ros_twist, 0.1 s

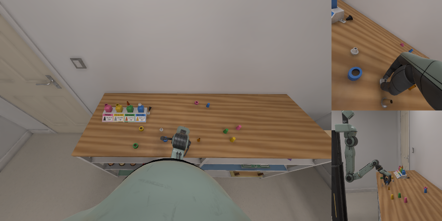R 458 -60 28, 0 0 -100, 96 -27 0, 2, tips 20 39 149, 22 67 150, 8 53 88, -13 49 78. Base. Head 5 50. Camera 106 6 758, 64 5 -77, 8 -100 0

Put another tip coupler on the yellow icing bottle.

twist: {linear: {x: 0.000, y: 0.000, z: 0.000}, angular: {x: 0.00, y: 0.00, z: 0.00}}
gripper: {position: 0.000}
thumb: {thumb_x: -0.001, thumb_y: 0.031, thumb_z: 0.001}
index: {index_x: 0.001, index_y: -0.026, index_z: -0.005}
middle: {middle_x: 0.000, middle_y: 0.001, middle_z: -0.016}
ring: {ring_x: 0.000, ring_y: 0.001, ring_z: -0.016}
cmd_vel: {linear: {x: 0.000, y: 0.000}, angular: {z: 0.00}}
head: {pan: 0.00, tilt: 0.00}
